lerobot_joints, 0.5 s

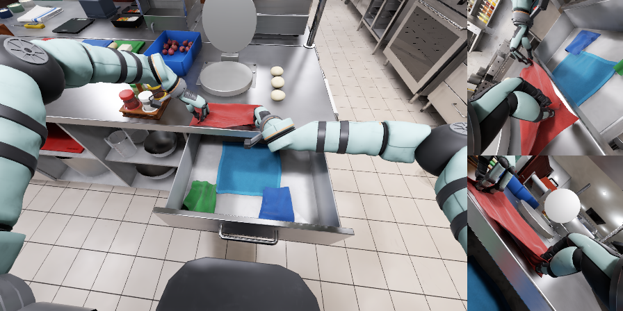R joints 82 40 -85 98 30 -69 112, 609 -21 875, 41 10 -91, 88 22 42, 0, tips 12 35 105, 18 41 105, 2 38 106. L joints 105 45 -127 59 -19 58 65, 619 180 875, 9 1 -100, -3 100 0, 0, tips 12 -35 105, 18 -44 105, 4 -43 105. Torso joints 213. Base. Head 6 46. Camera 156 8 1325, 57 7 -82, 10 -100 -2
{"right_j1.pos": 81.8, "right_j2.pos": 39.7, "right_j3.pos": -85.3, "right_j4.pos": 97.9, "right_j5.pos": 29.9, "right_j6.pos": -69.2, "right_j7.pos": 111.8, "right_grip.pos": 0, "right_thumb_x.pos": 12.0, "right_thumb_y.pos": 35.1, "right_thumb_z.pos": 104.8, "right_index_x.pos": 17.8, "right_index_y.pos": 41.3, "right_index_z.pos": 105.2, "right_middle_x.pos": 2.1, "right_middle_y.pos": 38.3, "right_middle_z.pos": 105.7, "left_j1.pos": 104.9, "left_j2.pos": 45.4, "left_j3.pos": -126.5, "left_j4.pos": 59.2, "left_j5.pos": -18.8, "left_j6.pos": 58.0, "left_j7.pos": 64.7, "left_grip.pos": 0, "left_thumb_x.pos": 11.8, "left_thumb_y.pos": -35.1, "left_thumb_z.pos": 104.6, "left_index_x.pos": 17.9, "left_index_y.pos": -44.3, "left_index_z.pos": 105.3, "left_middle_x.pos": 3.6, "left_middle_y.pos": -42.9, "left_middle_z.pos": 105.5, "t1.pos": 213.4, "forward.pos": 0.0, "left.pos": 0.0, "turn_left.pos": 0.0, "pan.pos": 5.6, "tilt.pos": 45.8}

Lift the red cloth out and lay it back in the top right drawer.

{"right_j1.pos": 81.1, "right_j2.pos": 40.2, "right_j3.pos": -85.1, "right_j4.pos": 99.8, "right_j5.pos": 29.9, "right_j6.pos": -70.8, "right_j7.pos": 112.4, "right_grip.pos": 0, "right_thumb_x.pos": 14.6, "right_thumb_y.pos": 53.0, "right_thumb_z.pos": 97.4, "right_index_x.pos": 16.0, "right_index_y.pos": 28.4, "right_index_z.pos": 99.3, "right_middle_x.pos": 4.2, "right_middle_y.pos": 32.7, "right_middle_z.pos": 101.9, "left_j1.pos": 104.9, "left_j2.pos": 45.6, "left_j3.pos": -126.6, "left_j4.pos": 59.6, "left_j5.pos": -18.9, "left_j6.pos": 57.7, "left_j7.pos": 64.8, "left_grip.pos": 0, "left_thumb_x.pos": 14.1, "left_thumb_y.pos": -53.0, "left_thumb_z.pos": 97.0, "left_index_x.pos": 16.8, "left_index_y.pos": -34.2, "left_index_z.pos": 100.4, "left_middle_x.pos": 4.0, "left_middle_y.pos": -36.7, "left_middle_z.pos": 102.4, "t1.pos": 213.2, "forward.pos": -0.1, "left.pos": 0.0, "turn_left.pos": 0.0, "pan.pos": 5.7, "tilt.pos": 45.8}
